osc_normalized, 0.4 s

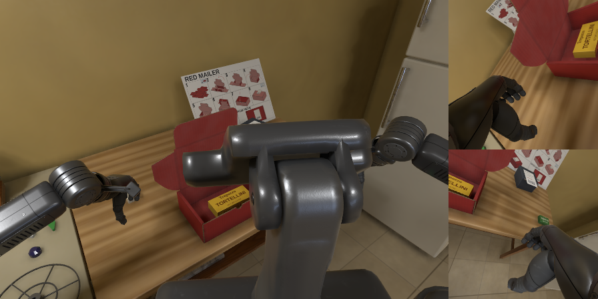R 441 -289 992, -7 -1 -100, 99 15 -7, 74, tips 15 2 124, 22 91 125, 4 91 125, -13 92 122, -27 92 108. L 427 295 962, 6 -1 -100, -98 17 -7, 61, tips 15 -9 125, 21 -85 125, 4 -85 125, -13 -86 121, -28 -88 109. Base. Camera -90 62 1496, 82 -4 -57, -6 -100 -2

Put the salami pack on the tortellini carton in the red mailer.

[0.008, 0.000, -0.004, 0.000, 0.000, 0.000, -0.55, 0.000, 0.000, 0.000, 0.000, 0.000, 0.000, 0.000, 0.000, 0.000, 0.000, 0.000, 0.000, 0.000, 0.000, 0.000, 0.473, 0.256, -0.022, -0.001, -0.009, -0.449, -0.28, 0.000, 0.000, 0.000, 0.000, 0.000, 0.000, 0.000, 0.000, 0.000, 0.000, 0.000, 0.000, 0.000, 0.000, 0.000, 0.000, 0.000, 0.000]
